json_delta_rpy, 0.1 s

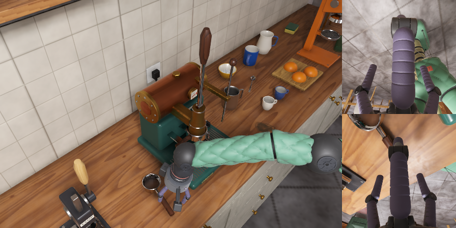R 695 -373 92, 17 -6 -98, -84 -53 -11, 81. L 572 -16 214, 0 0 -100, 0 -100 0, 102. Camera 690 139 995, 1 -71 -71, -100 -2 0

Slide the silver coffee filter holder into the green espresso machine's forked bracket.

{"right": {"position": {"x": 0.9, "y": -0.3, "z": 0.3}, "rotation": {"roll": 0.3, "pitch": -0.2, "yaw": 0.4}}}
